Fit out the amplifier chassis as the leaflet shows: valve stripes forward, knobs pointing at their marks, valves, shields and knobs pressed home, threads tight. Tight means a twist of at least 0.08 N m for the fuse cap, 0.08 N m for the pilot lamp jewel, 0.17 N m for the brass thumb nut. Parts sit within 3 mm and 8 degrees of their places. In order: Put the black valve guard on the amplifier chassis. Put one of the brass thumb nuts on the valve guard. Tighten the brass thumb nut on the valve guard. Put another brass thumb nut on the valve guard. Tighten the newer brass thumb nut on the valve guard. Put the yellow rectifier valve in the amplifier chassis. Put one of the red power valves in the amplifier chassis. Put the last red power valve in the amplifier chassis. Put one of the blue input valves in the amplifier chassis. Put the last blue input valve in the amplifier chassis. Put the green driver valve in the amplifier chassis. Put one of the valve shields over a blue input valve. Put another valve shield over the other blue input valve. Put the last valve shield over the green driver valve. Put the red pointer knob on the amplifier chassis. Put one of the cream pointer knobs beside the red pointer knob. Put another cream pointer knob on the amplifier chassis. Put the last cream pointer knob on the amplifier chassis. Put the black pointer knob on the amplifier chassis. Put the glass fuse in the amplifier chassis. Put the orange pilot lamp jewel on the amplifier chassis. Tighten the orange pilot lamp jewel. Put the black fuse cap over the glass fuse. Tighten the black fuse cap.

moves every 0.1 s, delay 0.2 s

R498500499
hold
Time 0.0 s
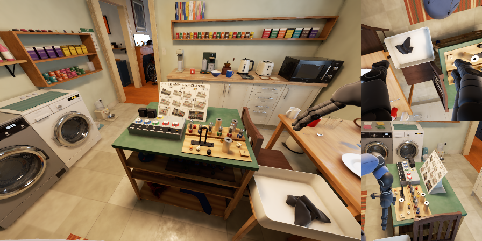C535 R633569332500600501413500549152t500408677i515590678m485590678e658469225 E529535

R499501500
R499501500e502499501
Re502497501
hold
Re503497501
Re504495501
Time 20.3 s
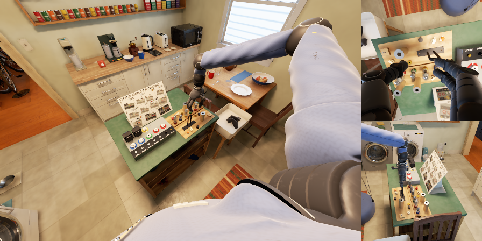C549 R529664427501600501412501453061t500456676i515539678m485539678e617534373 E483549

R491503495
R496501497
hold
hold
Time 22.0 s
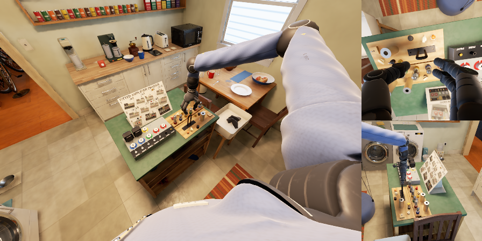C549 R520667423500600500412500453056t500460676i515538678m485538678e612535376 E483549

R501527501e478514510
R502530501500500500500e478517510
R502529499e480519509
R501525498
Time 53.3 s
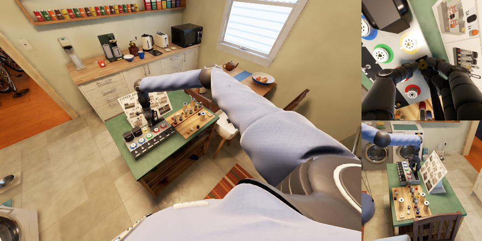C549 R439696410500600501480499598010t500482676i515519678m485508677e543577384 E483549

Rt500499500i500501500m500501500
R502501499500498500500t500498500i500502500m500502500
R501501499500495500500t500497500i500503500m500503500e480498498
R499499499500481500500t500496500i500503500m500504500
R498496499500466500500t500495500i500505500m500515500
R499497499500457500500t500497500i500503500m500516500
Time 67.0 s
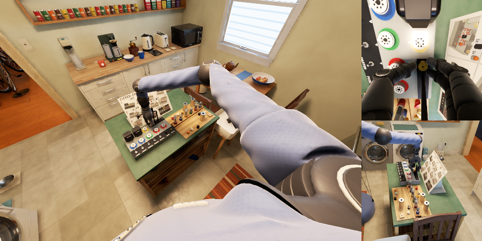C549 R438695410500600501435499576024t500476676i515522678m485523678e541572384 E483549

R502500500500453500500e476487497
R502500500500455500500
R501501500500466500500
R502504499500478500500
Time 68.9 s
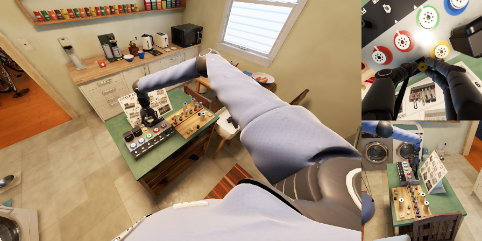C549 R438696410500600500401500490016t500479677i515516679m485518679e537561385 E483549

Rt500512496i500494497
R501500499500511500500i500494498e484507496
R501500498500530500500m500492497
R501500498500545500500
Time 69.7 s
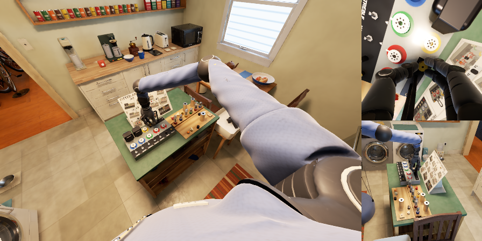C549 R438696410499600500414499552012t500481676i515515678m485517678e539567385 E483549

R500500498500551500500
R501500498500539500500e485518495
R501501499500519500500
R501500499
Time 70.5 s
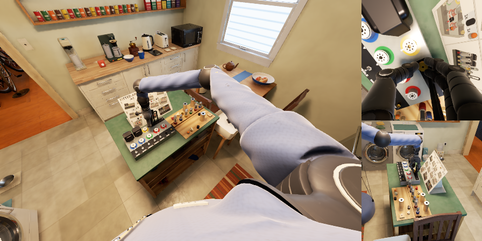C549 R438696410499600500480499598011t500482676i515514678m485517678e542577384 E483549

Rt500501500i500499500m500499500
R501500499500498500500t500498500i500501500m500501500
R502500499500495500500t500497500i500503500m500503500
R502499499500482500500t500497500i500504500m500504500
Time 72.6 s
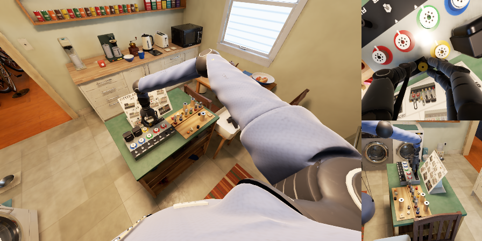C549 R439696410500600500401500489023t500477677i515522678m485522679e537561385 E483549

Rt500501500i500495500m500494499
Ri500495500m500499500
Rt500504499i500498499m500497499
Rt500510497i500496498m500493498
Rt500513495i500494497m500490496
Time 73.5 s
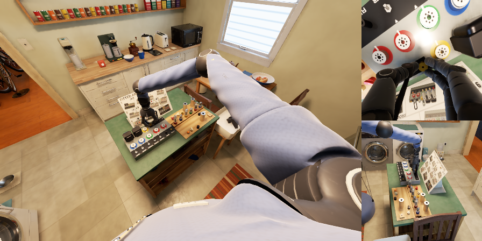C549 R439696410500600500401500489012t500482676i515516678m485517678e537561385 E483549

R501500498500550500500t500513495i500492497m500489496
R500500498500550500500t500514494m500488495
R500500498500550500500t500515494i500491496m500487495e488525495
R500500498500551500500m500488495
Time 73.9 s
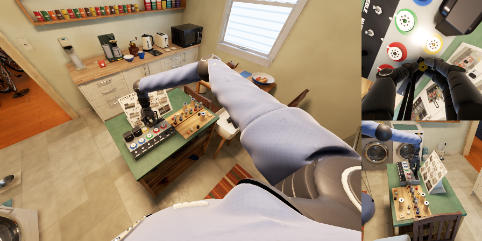C549 R438696410499600500410499544012t500482677i515515678m485517678e540568385 E483549

R500500498500551500500e485521495
R500500499500539500500i500492497
R501500499500520500500
hold
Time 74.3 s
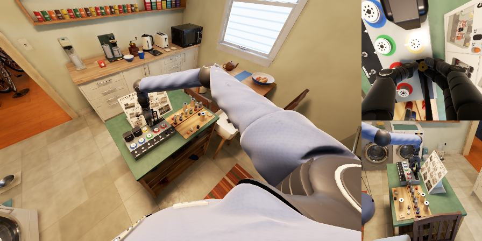C549 R438696410499600500463499593011t500482676i515515677m485517678e542576384 E483549

hold
R501500499500499500500t500511496i500494498m500490497
Rt500504499i500498499m500497499
R502500499500499500500t500499500i500501500m500501500
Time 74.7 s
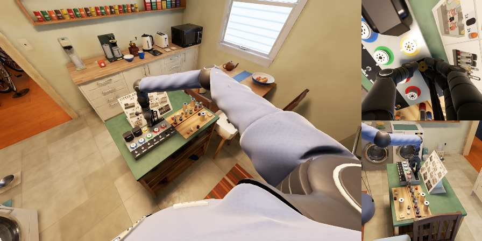C549 R438696410499600501480499598011t500482676i515515677m485517678e542578383 E483549

R502500499500495500500t500498500i500502500m500502500
R502499499500481500500t500497500i500503500m500503500
R502497499500466500500t500496500i500504500m500504500
R502498500500458500500t500495500i500507500m500506500e479486499
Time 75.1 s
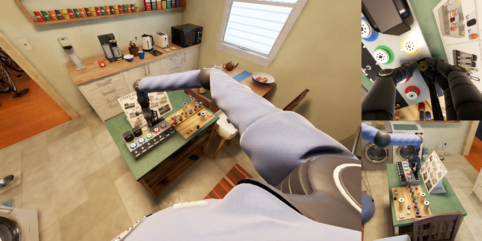C549 R438696410499600500476499597015t500480677i515517678m485518679e542577384 E483549

R503499500500455500500i500505500m500504499
R503500500500454500500
R502500500500453500500e476487498
R501500500500453501500
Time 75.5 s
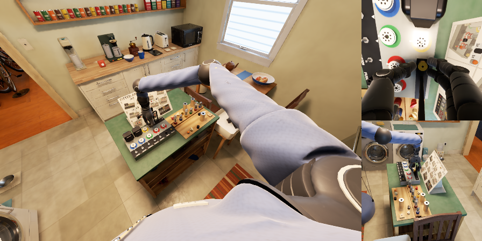C549 R438695410500600500428500570026t500475677i515523678m485524678e541571384 E483549

R502500500500456501500e476487498
R503502500500466500500
R502503499500478500500
R502502499500489500500
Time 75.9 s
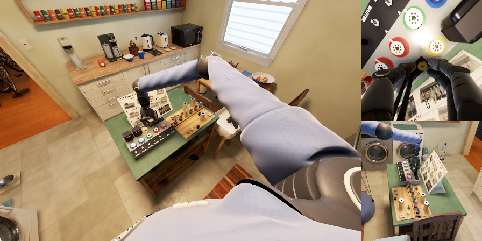C549 R438695410499600500401499510027t500474677i515524678m485524678e538563385 E483549

hold
hold
hold
R501501499t500506499i500496500m500496500
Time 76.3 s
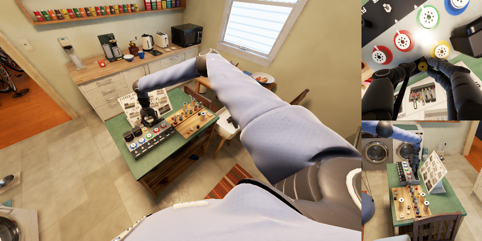C549 R439696411500600500401500489027t500474677i515524678m485524678e537561385 E483549

hold
Rt500505500
Rt500501500i500496500m500496500
Rt500499500i500496500m500496500
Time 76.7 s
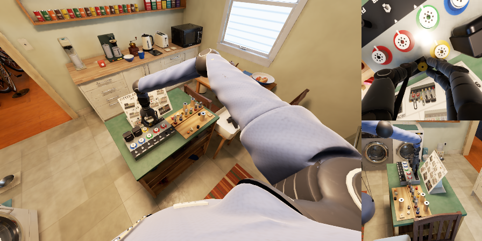C549 R438696411500600500401500489020t500479676i515520678m485521678e537561385 E483549

Ri500496500m500496500
Ri500499500m500496500
Rt500504499i500499499m500499499
Rt500509497i500495498m500495498
Rt500514495i500491497m500491497
R502500499500511500500t500514494i500490496m500490496
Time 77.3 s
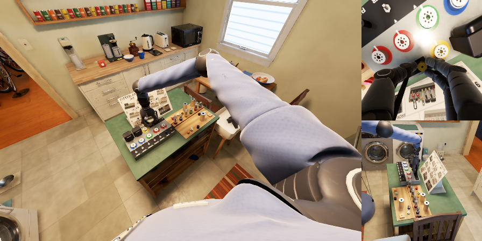C549 R438696410500600500401500489017t500478677i515517678m485517678e537561385 E483549

R501500498500530500500t500513495i500491497m500489496
R501500498500545500500e491523496
R501500498500550500500
R501500498500551500500
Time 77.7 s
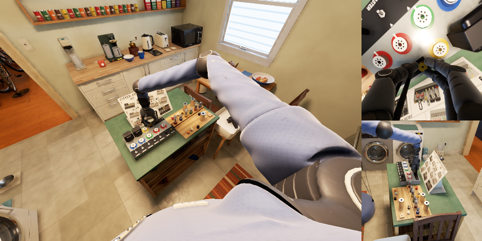C549 R438696410500600500400500509012t500481676i515515677m485516677e538564385 E483549

R501500498500550500500e489525495
R500500498500550500500
R500500498500550500500e484521495
R500500498500540500500
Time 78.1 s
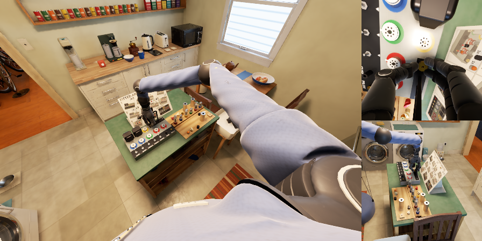C549 R438696410499600500432499573012t500481676i515515677m485516677e541573384 E483549

R501500499500520500500
hold
hold
Rt500510496i500494498m500492497
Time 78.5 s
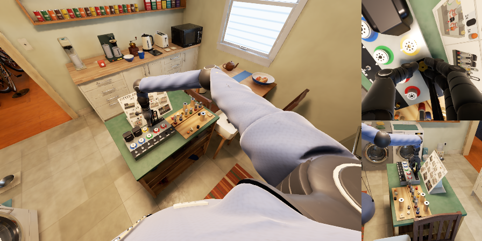C549 R438696410499600501479499598012t500481676i515514677m485516677e542578383 E483549

R501500499500499500500t500503499i500498499m500497499
R501500499500498500500t500499500i500501500m500501500
R502499499500495500500t500498500i500502500m500502500
R502499499500482500500t500497500i500503500m500503500
R502498499500467500500t500496500i500504500m500504500
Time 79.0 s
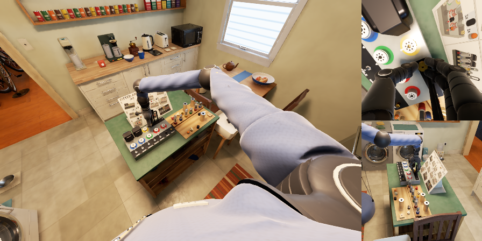C549 R438696410499600501478499598014t500480676i515515677m485517678e542578383 E483549

R502498499500457500500t500498500e479486499
R503499499500454500500t500498500i500504500m500503500
R503500500500453500500i500504500m500502500
R502501500500454500500m500502500e476487498
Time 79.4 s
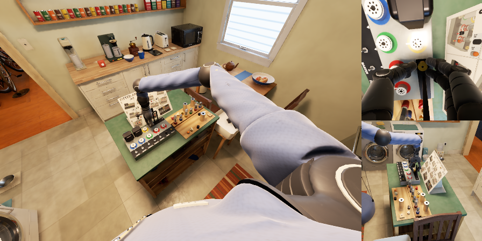C549 R438695410499600500441499581022t500476676i515519677m485521678e541573384 E483549

R502500501500454500500t500499500
R502500500500456500500
R502501500500466501500
R502503499500478501500e480498497
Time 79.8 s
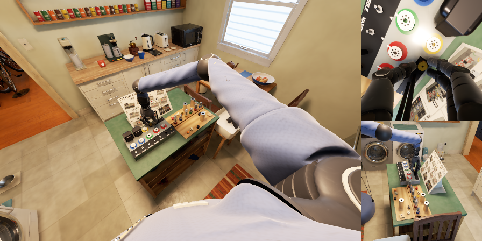C549 R438695410500600500403500525026t500475676i515523677m485524678e538565385 E483549

R502502499500490500500
R501501499500497500500i500501500
hold
hold
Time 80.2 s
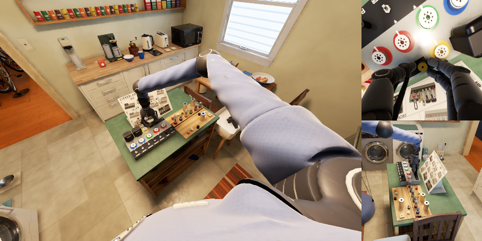C549 R438696410499600500401499490026t500475676i515523677m485524678e537561385 E483549

Rt500503500i500497500m500497500
Rt500504500m500496500
Ri500497500m500496500
Rt500504500i500497500m500496500
Rt500501500i500497500m500496500
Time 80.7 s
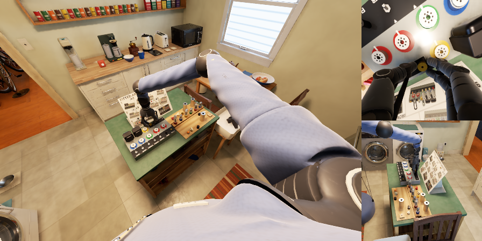C549 R438696410499600500401499490021t500478676i515522677m485521678e537561385 E483549

Rt500499500i500497500m500496500
Ri500497501m500501500
Ri500497501m500501500
Ri500496500
Ri500495500
Ri500499500m500499500
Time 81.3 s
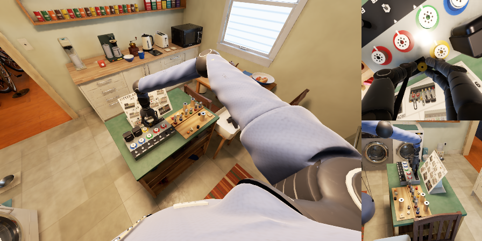C549 R438696410499600500401499490018t500477676i515517678m485519678e537561385 E483549

Rt500505499i500496499m500496499
Rt500507498i500495498m500494499
hold
R502500500500503500500t500507498i500494498m500494498
R502500499500520500500t500508497i500493497m500493497
R502500499500539500500t500509497
R502501498500549500500t500510496i500492497m500492497e490525496
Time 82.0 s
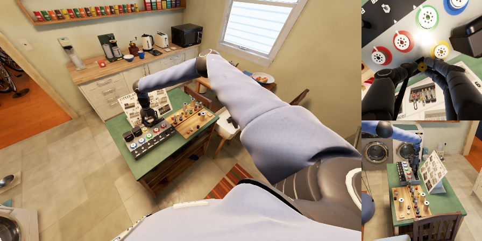C549 R438696410499600500400499491014t500479676i515514678m485517678e537562385 E483549

R501500498500550499500t500511495i500491496m500491496
R501500498500550499500t500512495i500490496m500490496
R501500498500550500500e489525495
R501500498500550500500
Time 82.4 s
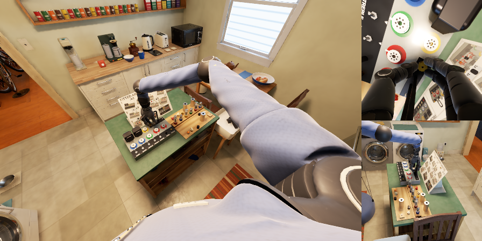C549 R438697410499600500414499552013t500480676i515514678m485517678e540570384 E483549

R501500498500547500500e485519495
R501500498500530500500
R501500499500512500500
hold
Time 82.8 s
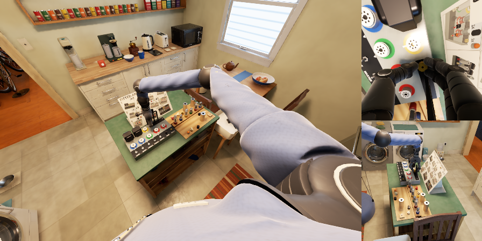C549 R438696410499600500469499595012t500481676i515513677m485517678e542577383 E483549

Rt500510496i500493497m500491497
Rt500507497i500495498m500493497
hold
R502500498t500504499i500497499m500496499
R502500498500499500500t500501500i500499500m500500501
Rt500499500i500501500m500501500
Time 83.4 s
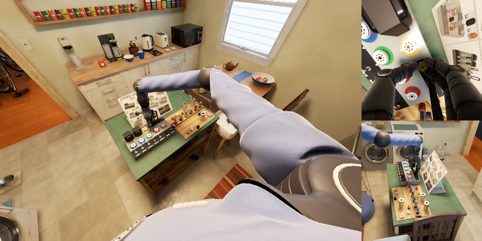C549 R438696410499600500480499598013t500480676i515514678m485517677e542578383 E483549

R502500499500499500500t500497500i500502500m500502500
R502499499500489500500t500496499i500503499m500503499
R503498499500473500500t500496500i500504500m500504500
R503498500500461500500t500499500i500503500m500503500e480488499
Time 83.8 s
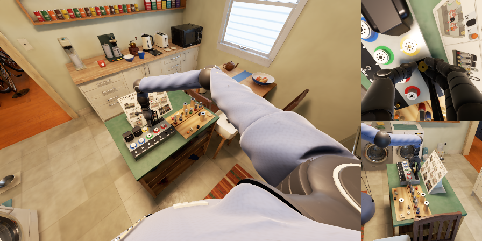C549 R438696410499600500477499597017t500478676i515516678m485519678e542578383 E483549

R503499500500455500500
R502499500500454500500i500502500m500501500
R502500500500454500500i500504500e478486498
R502500500500454500500m500501500
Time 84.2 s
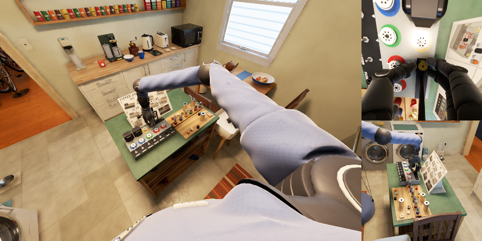C549 R438695410500600500428500569023t500476676i515520678m485522678e541572384 E483549

R501500500500453501500t500499501
R501501499500460501500m500501500e478489497
R502502500500472500500i500501500
R502502500500484500500t500499500
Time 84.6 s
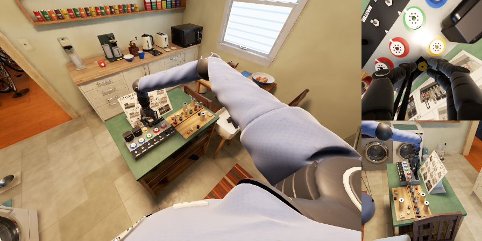C549 R438695410499600500400499510025t500476676i515523678m485523678e539565385 E483549

hold
hold
hold
Rt500505500i500495500m500495500
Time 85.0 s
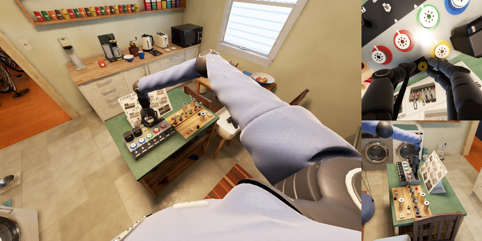C549 R439696411499600500401499489027t500475677i515524678m485524678e537562385 E483549

hold
Rt500505500i500495500m500495500
Rt500505500i500495500m500495500
Rt500501500i500495500m500495500
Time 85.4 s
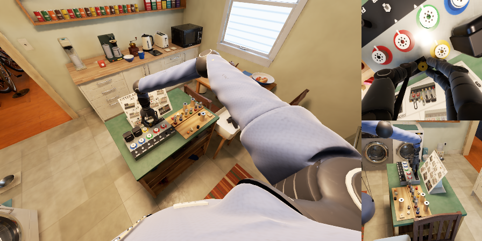C549 R438696411499600500401499490019t500479677i515520678m485520678e537562385 E483549

Rt500501500i500499500m500499500
Rt500507497i500496498m500496498
R502501499t500513495i500492497m500492497
Rt500515494i500490496m500490496
Ri500490496m500490496
R501500498500511500500t500514494i500489496m500489496
R501500498500530500500
R501500498500545500500
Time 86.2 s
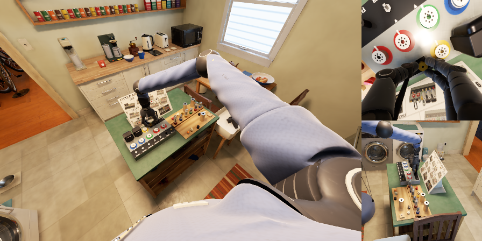C549 R438697411499600500400499491013t500481676i515517678m485517678e537562385 E483549

R501500498500550500500e489525496
R501500498500551500500
R500500498500550500500
R500500498499550500500e485523495
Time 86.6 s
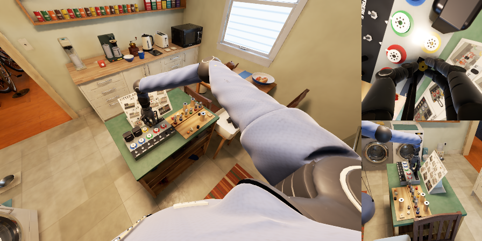C549 R438696410499600500414499552013t500481676i515516677m485517678e540569385 E483549

R500500498499551500500
R500500499500540500500
R501500499500520500500
hold
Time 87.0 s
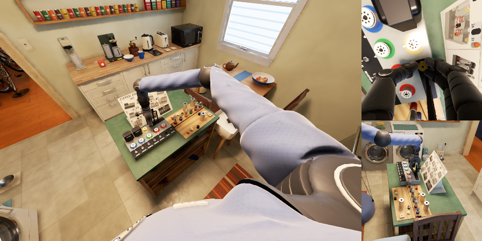C549 R438696410499600500471500596012t500481676i515516677m485517678e542576384 E483549

hold
R501500499500499500500t500511496i500494498m500492497
Rt500504499i500498499m500497499
R501500499500498500500t500499500i500501500m500501500
R502500499500495500500t500498500i500502500m500502500
